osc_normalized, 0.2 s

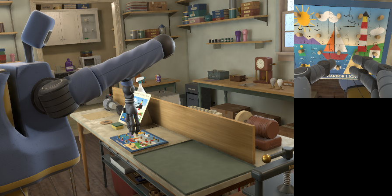R 658 122 92, -1 -1 -100, -20 -98 1, 34, tips 0 -28 177, 15 31 178, -15 26 178. Base. Camera -372 -1386 656, 60 78 -20, 78 -62 -8

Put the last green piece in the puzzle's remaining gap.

[-0.110, -0.247, 0.184, 0.000, 0.000, 0.000, 0.47, 0.000, 0.000, 0.000, 0.000, -0.023, 0.000, 0.000, 0.000, 0.000, 0.000, 0.000, 0.000]
